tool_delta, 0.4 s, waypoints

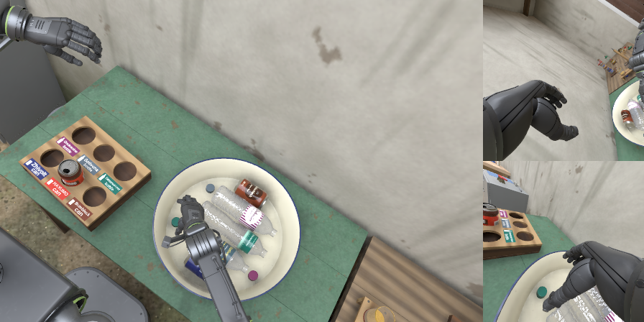R -8 943 337, -30 94 15, 1 -15 99, 79, tips 12 -7 104, 18 85 105, 3 85 106, -11 86 102, -24 85 87. L -231 580 545, 61 79 12, -79 58 20, 45, tips 12 -11 104, 18 -68 105, 3 -68 105, -10 -69 102, -23 -70 91. Base. Camera 1119, 16 86 49, 98 -18 0

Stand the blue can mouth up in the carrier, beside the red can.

R410415483500524554501t500500500i500500500m500500500r500500500l500500500 L500500500500500500499t500500500i500499500m500500500r500500500l500500500 B500500500
